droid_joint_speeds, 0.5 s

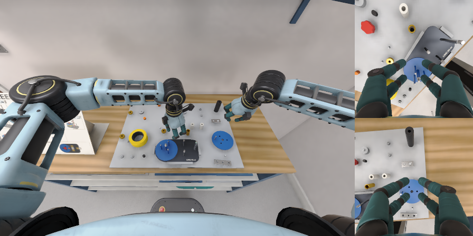R joints 99 68 -99 124 -104 78 -28, 466 -249 166, 32 -2 -95, -7 -100 0, 16, tips 19 -16 131, 19 16 131, -19 17 131, -19 -16 131. L joints 93 21 -98 102 -89 83 -67, 413 12 120, 0 0 -100, -85 -53 0, 30, tips 19 23 131, 19 -23 131, -19 -23 131, -19 23 131. Torso joints 742. Base. Head 0 52. Camera 128 0 576, 62 0 -78, 0 -100 0

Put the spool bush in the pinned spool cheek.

[-0.06, 0.03, -0.03, 0.00, -0.04, -0.05, -0.03, 0.85, 0.000, 0.000, 0.000, 0.000, 0.000, 0.000, 0.000, 0.000, 0.000, 0.000, 0.000, 0.000, -0.15, -0.34, -0.06, -0.52, -0.07, -0.09, -0.10, 0.73, 0.000, 0.000, 0.000, 0.000, 0.000, 0.000, 0.000, 0.000, 0.000, 0.000, 0.000, 0.000, 0.000, 0.000, 0.000, 0.000, 0.00, 0.00]
